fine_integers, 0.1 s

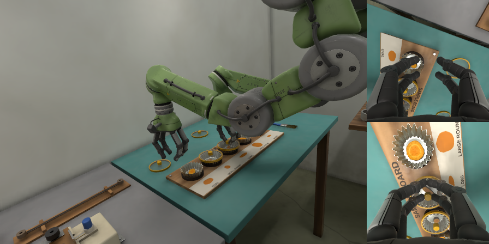R 416 -13 62, -2 -9 -100, -98 22 0, 0, tips 18 -8 144, 18 6 143, -18 14 146, -18 -14 145. L 461 256 101, 0 0 -100, 95 30 0, 34, tips 19 25 146, 18 -25 146, -18 -25 147, -18 25 147. Base. Camera -82 623 413, 74 -60 -30, -66 -74 -15
41624,-1290,6155,19155,-23988,841,0,1845,-822,14364,1842,583,14265,-1842,1408,14561,-1842,-1439,14548,46128,25590,10054,18555,25333,63,3410,1854,2500,14648,1842,-2509,14647,-1842,-2507,14685,-1842,2478,14684,0,0,0

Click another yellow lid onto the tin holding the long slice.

41589,-1306,6136,19157,-23978,841,217,1845,-1222,14464,1842,983,14365,-1842,908,14361,-1842,-939,14348,46129,25588,10045,18559,25339,78,3429,1854,2509,14646,1842,-2469,14638,-1842,-2517,14679,-1842,2488,14679,9,7,-1
